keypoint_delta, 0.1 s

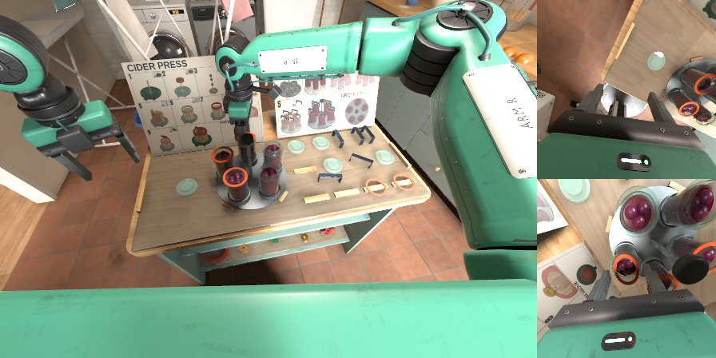R -71 398 472, 0 100 0, -6 0 -100, 60. L -327 313 272, 0 100 0, 85 0 52, 82. Camera 540, 0 80 60, 100 0 0

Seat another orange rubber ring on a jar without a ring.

R500500500500501506500501493 L500500500
